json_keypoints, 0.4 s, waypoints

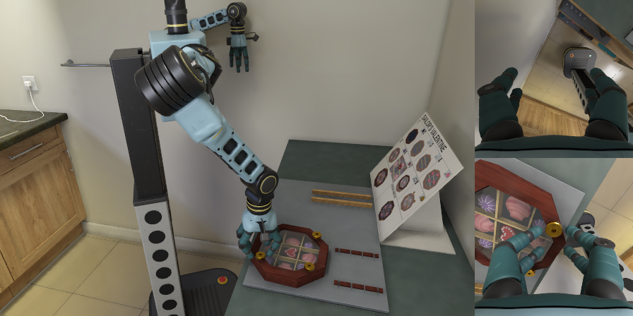R 163 -423 64, 1 8 -100, -99 13 0, 33, tips 19 -24 131, 19 25 132, -19 24 131, -19 -24 131. L 322 359 376, 0 0 -100, 0 -100 0, 106, tips 19 61 131, 19 -61 131, -19 -61 131, -19 61 131. Base. Camera -32 -1072 662, 20 87 -44, 97 -24 -4
{"right": {"points": [161.3, -433.1, 184.1, 188.7, -426.9, 64.5, 136.5, -419.8, 64.5], "thumb": [18.6, -24.3, 130.9], "index": [18.6, 24.6, 131.6], "middle": [-18.6, 23.8, 130.6], "ring": [-18.6, -23.8, 130.6]}, "left": {"points": [322.2, 358.2, 496.1, 322.0, 295.7, 375.8, 321.6, 421.6, 376.3], "thumb": [18.8, 61.0, 131.3], "index": [18.6, -61.1, 131.0], "middle": [-18.6, -61.2, 131.2], "ring": [-18.6, 61.1, 131.2]}, "base": [0.0, 0.0, 0.000]}

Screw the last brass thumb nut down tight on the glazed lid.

{"right": {"points": [154.1, -436.4, 183.9, 162.7, -409.6, 64.4, 129.6, -449.8, 64.3], "thumb": [18.6, -24.2, 130.2], "index": [18.6, 25.4, 131.5], "middle": [-18.6, 23.9, 130.6], "ring": [-18.6, -23.3, 130.6]}, "left": {"points": [322.1, 358.3, 495.9, 322.0, 295.6, 375.8, 321.5, 421.6, 376.1], "thumb": [18.9, 60.8, 131.3], "index": [18.6, -61.2, 130.9], "middle": [-18.6, -61.4, 131.2], "ring": [-18.6, 60.7, 131.1]}, "base": [0.0, -0.1, 0.000]}
